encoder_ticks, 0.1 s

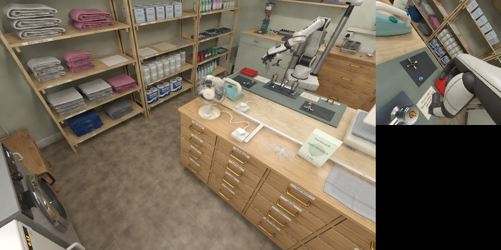R joints 25 11 91 -67 90 49, 495 -349 1060, -18 0 -98, -7 -100 1, 26, tips 24 33 154, 23 100 157, 9 62 106, -14 57 94, -30 56 85. Torso joints 436. Base. Camera 2167 -426 1662, -69 -29 -66, -40 91 2
2328,2172,3084,1289,3077,2600,26,24,33,154,23,100,157,9,62,106,-14,57,94,-30,56,85,436,0,0,2048

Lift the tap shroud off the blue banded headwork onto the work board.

2311,2192,3058,1267,3159,2658,27,24,34,154,23,100,157,9,62,106,-14,57,93,-30,56,85,436,0,0,2048
